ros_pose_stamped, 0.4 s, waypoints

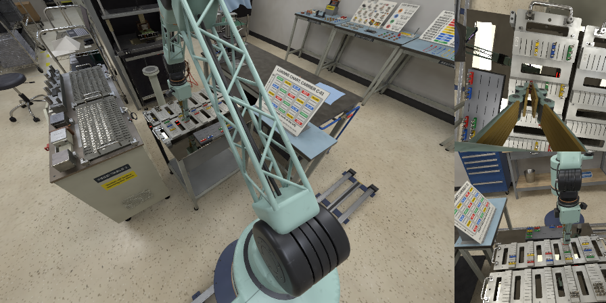R 914 -104 85, 0 0 -100, 100 7 0, 6. Camera 44 167 795, 53 -36 -77, -56 -83 0
pose: {position: {x: 0.9137, y: -0.1040, z: 0.0845}, orientation: {x: -0.682, y: -0.731, z: -0.001, w: 0.002}}
gripper: {position: 0.0063}

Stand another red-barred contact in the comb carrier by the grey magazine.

pose: {position: {x: 0.9134, y: -0.1045, z: 0.0787}, orientation: {x: -0.682, y: -0.731, z: -0.001, w: 0.002}}
gripper: {position: 0.0000}
